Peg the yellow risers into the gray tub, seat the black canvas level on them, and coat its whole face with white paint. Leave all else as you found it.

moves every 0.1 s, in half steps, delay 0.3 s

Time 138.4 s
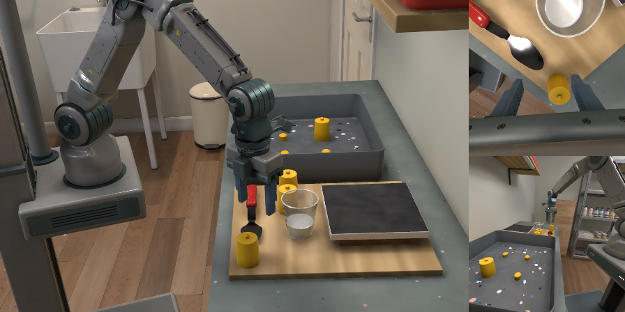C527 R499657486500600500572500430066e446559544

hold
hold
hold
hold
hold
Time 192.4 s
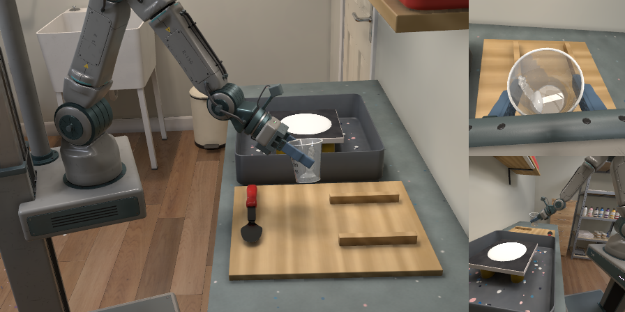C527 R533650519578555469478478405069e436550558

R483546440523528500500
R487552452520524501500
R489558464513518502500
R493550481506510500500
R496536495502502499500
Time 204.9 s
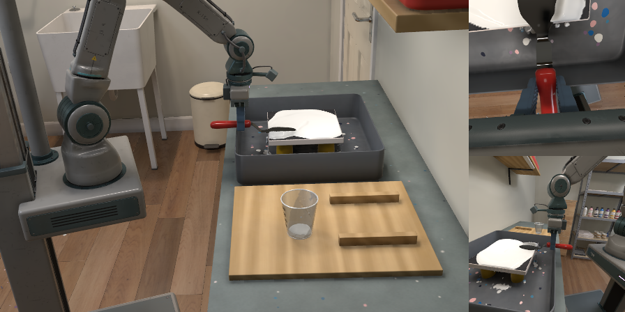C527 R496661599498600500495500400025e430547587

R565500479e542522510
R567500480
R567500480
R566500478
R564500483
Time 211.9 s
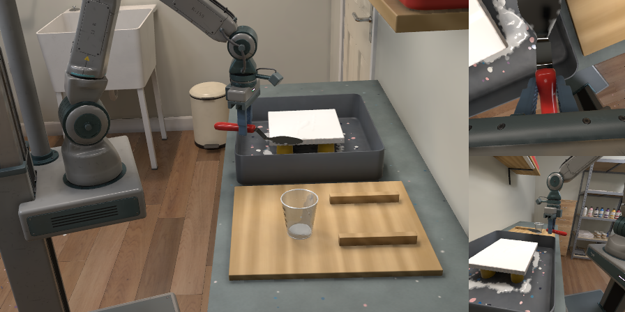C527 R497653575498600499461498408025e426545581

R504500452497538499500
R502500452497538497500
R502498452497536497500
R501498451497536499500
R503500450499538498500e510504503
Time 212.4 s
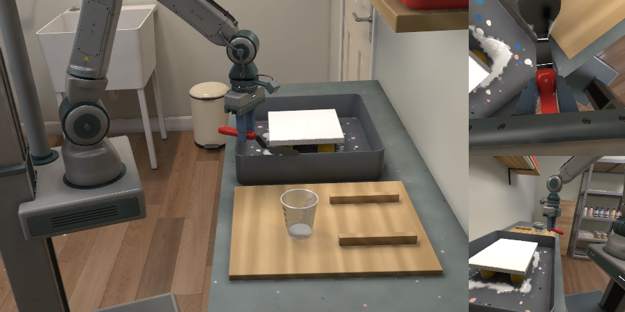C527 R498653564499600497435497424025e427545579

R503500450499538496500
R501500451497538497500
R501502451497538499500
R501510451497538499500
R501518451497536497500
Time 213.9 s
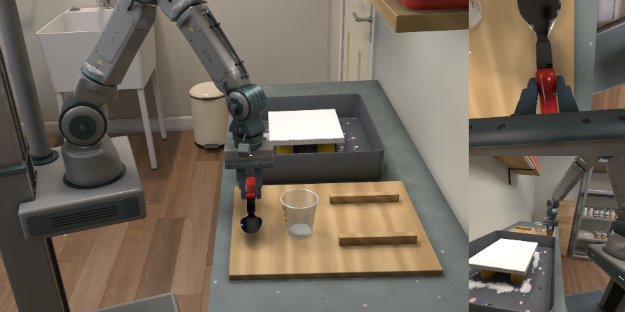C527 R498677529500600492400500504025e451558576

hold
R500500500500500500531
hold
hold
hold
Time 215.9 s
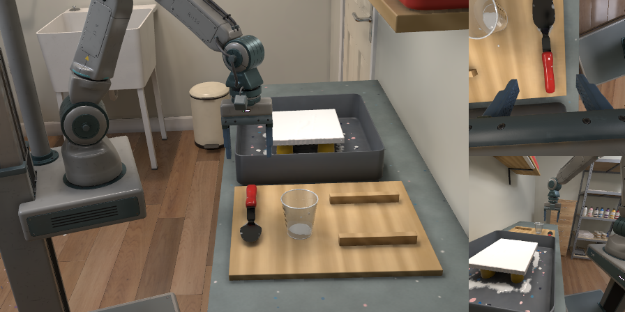C527 R499647530500600492400500505080e434548577

hold
hold
hold
hold
hold
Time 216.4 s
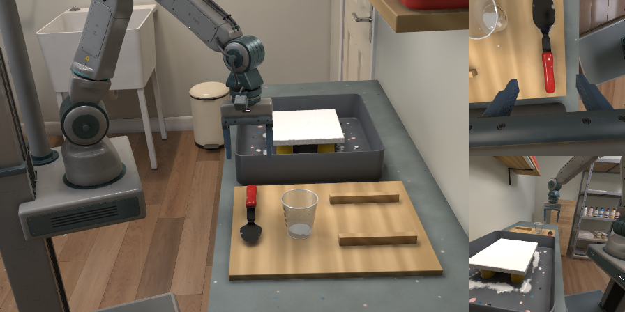C527 R499647530500600492400500505080e434548577

hold
hold
hold
hold
hold
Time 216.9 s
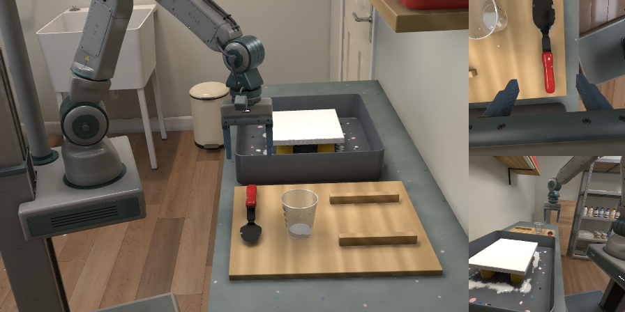C527 R499647530500600492400500505080e434548577

hold
hold
hold
hold
hold
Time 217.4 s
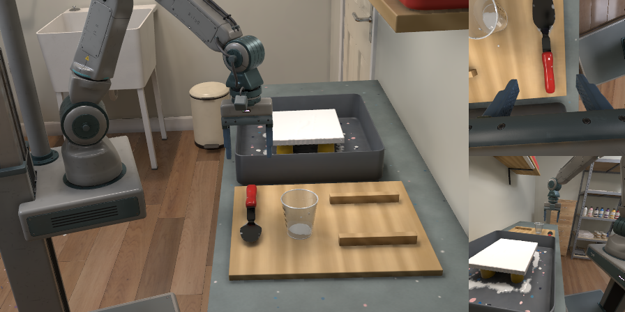C527 R499647530500600492400500505080e434548577

done
